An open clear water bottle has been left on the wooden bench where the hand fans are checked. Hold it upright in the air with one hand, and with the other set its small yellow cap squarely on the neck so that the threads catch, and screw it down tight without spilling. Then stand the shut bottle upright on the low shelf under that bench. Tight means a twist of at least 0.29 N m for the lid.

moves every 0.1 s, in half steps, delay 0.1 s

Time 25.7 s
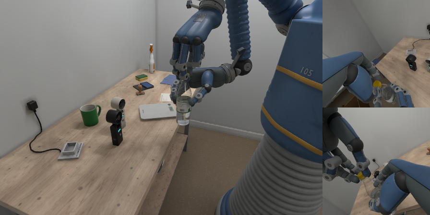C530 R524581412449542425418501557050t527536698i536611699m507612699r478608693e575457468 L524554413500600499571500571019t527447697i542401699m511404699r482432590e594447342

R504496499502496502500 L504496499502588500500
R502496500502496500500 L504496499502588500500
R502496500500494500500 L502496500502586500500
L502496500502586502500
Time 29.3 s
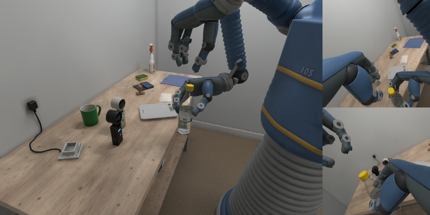C530 R529599415452542423415500553051t526535698i537610699m507613699r478608693e566479464 L526542409488598513563518425040t526458698i542392699m511392700r482435606e608476278

R544616526500510500500t501519497r500497499e470644479 L531476458524500518500
R544610528500510500500e479640484 L536484453524500518500
R542602527500510498500e486626490 L539492450522500518500
R537592526500510498500e493612493 L539500448521500516500
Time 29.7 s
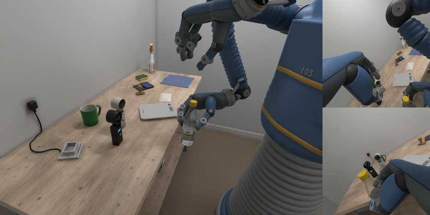C530 R536618419447542426418499558051t526535698i537610699m507613699r478608693e561504461 L530538402476593527560536429040t526458698i542392699m511392700r482435606e621485264

R533580524500510498500 L537506450519500515500
R530566521502508498500 L534510453516500511500
R526552518502506498500 L531512460514500510500
R519536513502504498500 L525510471509500506500
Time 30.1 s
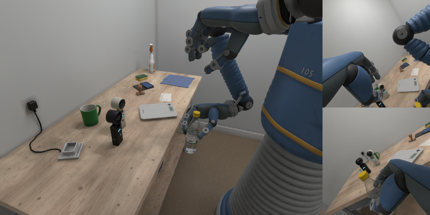C530 R541632423444542429421500562051t526535698i537610699m507613699r478608693e561519460 L535538393467587537556550434040t526458698i542392699m511392700r482435606e635495254

R512520508
R505506505
hold
hold
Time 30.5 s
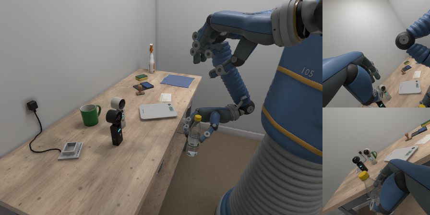C530 R542636424443542430422500563051t526535698i537610699m507613699r478608693e561523460 L538539390465585540555553436040t526458698i542392699m511392700r482435606e638497252

hold
Rt502519496
hold
R503496504
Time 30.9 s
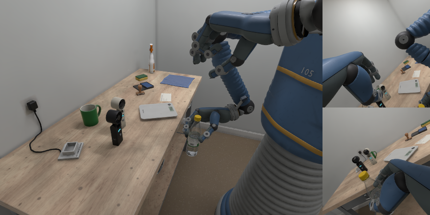C530 R542636424443543430422500563051t527535698i537610699m507612699r478608693e561522460 L537539390466585540555553435040t526458698i542392699m511392700r482435606e638497252

R501498506 L505496505
hold
hold
R503496504
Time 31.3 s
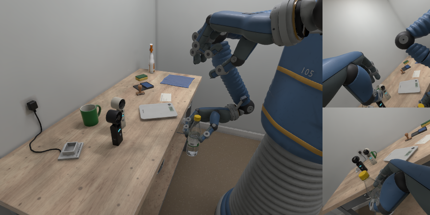C530 R542636424443543430422500563051t527535698i537610699m507612699r478607693e561522460 L538539390466585540555553435040t526458698i542392699m511392700r482435606e638497252

hold
hold
R502498502 L503500504
R502506502 L503508504e494512501
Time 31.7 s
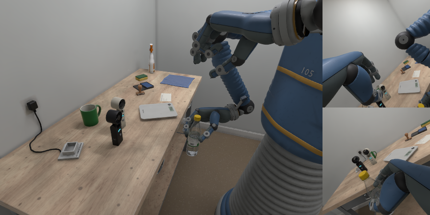C530 R542636424443543430422500563051t527535698i537610699m507612699r478607693e561522460 L538539390466585540555553435040t526458698i542392699m511392700r482435606e638497252

R502518502e500518498 L503518504e492526501
R503532504e500532498 L503532504e492538501
R503544504e500546500 L503544504e492546501
R503550504e500552502 L503552504e494548501
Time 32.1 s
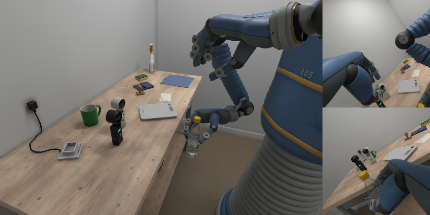C530 R542639424443543430422500563051t527535698i537610699m507612699r478607693e561525460 L538542390466585540555552435040t526458698i542392699m511392700r482435606e638500252

R502548502e500550502 L503550506e494548503
R500550502e500552500 L503552506e494552503
R502552502e500554500 L503554506e494556503
R502554502e500554500 L503556504e494558503
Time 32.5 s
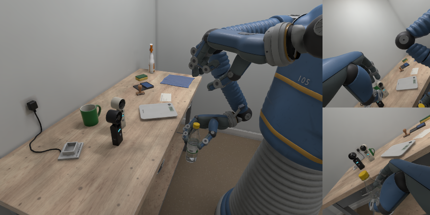C530 R542649424443542430422500563051t527535698i537610699m507612699r478607693e561537460 L538552390466585540555553435040t526458698i542392699m511392700r482435606e638511252

R502552502e498554502 L503554504e494558503
R502554502e498556502 L503556504e494560503
R501554504e498556502 L503556504e494560503
R501554504e500556500 L503556504e494560503
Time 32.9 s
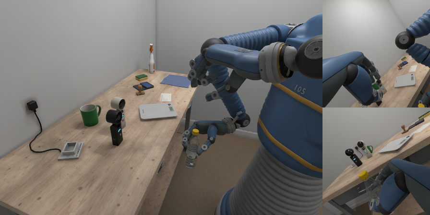C530 R542659424443542430422500563051t527535698i537610699m507612699r478607693e561547460 L538562390466585540555553435040t526458698i542392699m511392700r482435606e638521252

R501556504e500558500 L503558504e494560503
R502554502e500556500 L503556504e494560503
R502556502e500558500 L505558503e494560503
R502556502e500558502 L505556503e494560503
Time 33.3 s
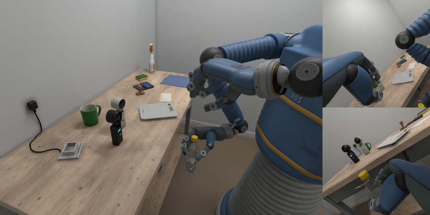C530 R542668424443542430422500563051t527535698i537610699m507612699r478607693e561554460 L538571390466585540555553435040t526458698i542392699m511392700r482435606e638528252

R502552502e500554502 L503552506e494556503
R502552502e498554502 L503552506e494556503
R502552502e500554500 L503554506e494556503
R503552504e500554500 L503556504e494558503
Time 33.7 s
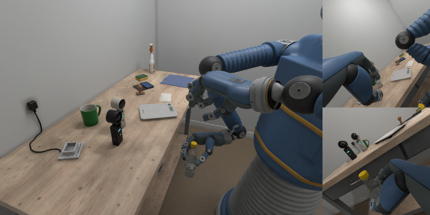C530 R542679424443542430422500563051t527535698i537610699m507612699r478607693e561566460 L538582390466585540555553435040t526458698i542392699m511392700r482435606e638540252

R502548502e500550500 L503550504e496558503
R500538502e498540502 L503538504e496550503
R500526502e498528502 L503526504e496536501
hold
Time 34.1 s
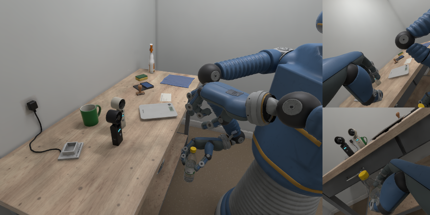C530 R542687424443543430422500563051t527535698i537610699m507612699r478607693e561574460 L538590390466585540555553435040t526458698i542392699m511392700r482435606e638549252

hold
hold
hold
hold
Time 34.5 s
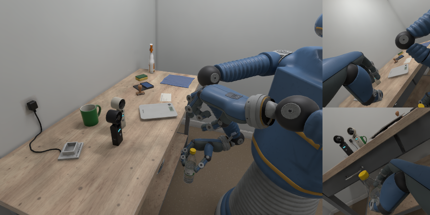C530 R542688424443542430422500563051t527535698i537610699m507612699r478607693e561575460 L538591390466585540555553435040t526458698i542392699m511392700r482435606e638550252

hold
hold
R494524511500510500500
R484552521502520498500
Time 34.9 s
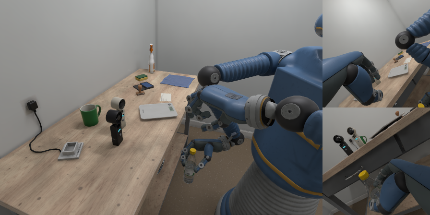C530 R542688424443543430422500563051t527535698i537610699m507612699r478607693e561575460 L538592390466585540555553435040t526458698i542392699m511392700r482435606e638550252

R470584534504528497500
R459598540504528497500
R452608546503526495500
R446610549503522495500e509578527
